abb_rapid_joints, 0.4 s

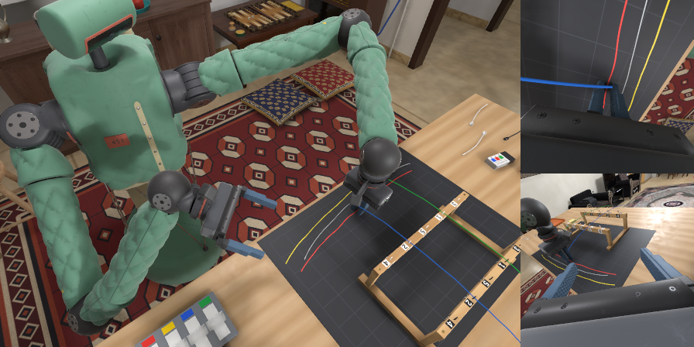R joints 53 5 -41 124 -150 80 25, 679 199 1035, 62 72 -31, 76 -66 0, 110. L joints -39 110 38 112 -77 82 -44, 664 502 877, 0 0 -100, -98 -21 0, 12. Torso joints 457. Camera 960 50 1586, -58 29 -76, 46 89 -1
T_ROB_R: MoveAbsJ [53.1,4.8,-41.3,123.6,-150.0,80.3,24.6], vmax, fine, tool0;
T_ROB_R: g_MoveTo 110.0;
T_ROB_L: MoveAbsJ [-38.9,110.2,38.0,112.0,-76.9,81.6,-43.9], vmax, fine, tool0;
T_ROB_L: g_MoveTo 12.0;
Set_torso [456.8];

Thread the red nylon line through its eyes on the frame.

T_ROB_L: MoveAbsJ [-39.1,110.1,37.8,112.0,-77.1,81.1,-44.0], vmax, fine, tool0;
T_ROB_L: g_MoveTo 0.0;
